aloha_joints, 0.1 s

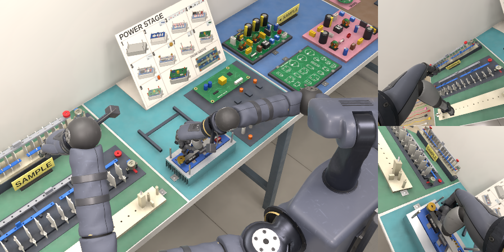R joints 67 22 -74 105 40 -71 48, 539 44 80, 9 6 -99, 84 53 11, 0, tips 21 44 80, 18 46 124, 6 44 75, -10 40 67, -22 38 59. L joints 98 67 -59 93 74 -97 30, 539 419 354, 0 0 -100, -99 -17 0, 96, tips 15 12 123, 21 -106 124, 4 -106 125, -13 -107 122, -28 -104 102. Torso joints 627. Base. Camera -209 688 1333, 49 -44 -75, -65 -76 1
[1.710, 1.164, -1.030, 1.629, 1.290, -1.696, 0.529, 1.00, 0.015, 0.012, 0.123, 0.021, -0.106, 0.124, 0.004, -0.106, 0.125, -0.013, -0.107, 0.122, -0.028, -0.104, 0.102, 1.169, 0.379, -1.295, 1.829, 0.692, -1.243, 0.834, 0.00, 0.021, 0.044, 0.080, 0.018, 0.046, 0.124, 0.006, 0.044, 0.075, -0.010, 0.040, 0.067, -0.022, 0.038, 0.059, 0.627, 0.000, 0.000, 0.000]

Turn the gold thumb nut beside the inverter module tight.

[1.711, 1.162, -1.030, 1.630, 1.289, -1.698, 0.530, 1.00, 0.015, 0.012, 0.123, 0.021, -0.106, 0.124, 0.004, -0.106, 0.125, -0.013, -0.107, 0.122, -0.028, -0.104, 0.102, 1.168, 0.378, -1.295, 1.829, 0.693, -1.243, 0.834, 0.00, 0.021, 0.045, 0.080, 0.017, 0.047, 0.124, 0.006, 0.044, 0.075, -0.010, 0.040, 0.067, -0.022, 0.038, 0.059, 0.627, 0.000, 0.000, 0.000]
